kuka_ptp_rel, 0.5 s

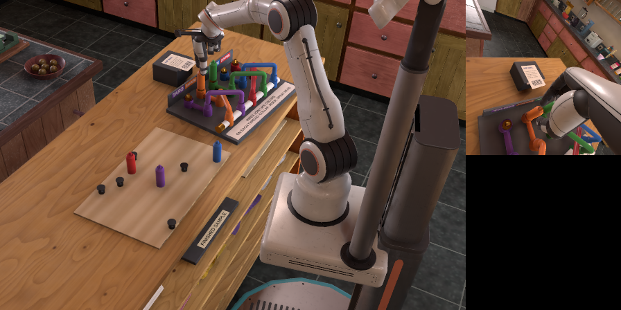R joints 45 30 90 -36 30 35, 551 -531 152, 1 0 -100, 41 -91 1, 15, tips 13 41 175, 22 91 177, 9 64 90, -15 61 80, -31 59 73. Torso joints 575. Base. Camera 84 1125 1234, 15 -74 -65, -97 -23 5

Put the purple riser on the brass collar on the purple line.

PTP_REL {A1 -7.20, A2 -12.14, A3 15.95, A4 -5.00, A5 -3.20, A6 7.24}
GRIP(20.8)
SET_thumb({thumb_x 5.2, thumb_y 0.9, thumb_z 2.0})
SET_index({index_x 0.0, index_y -0.8, index_z 1.0})
SET_middle({middle_x -0.9, middle_y -3.8, middle_z 10.7})
SET_ring({ring_x 0.2, ring_y -2.9, ring_z 12.3})
SET_little({little_x 1.0, little_y -3.4, little_z 8.1})
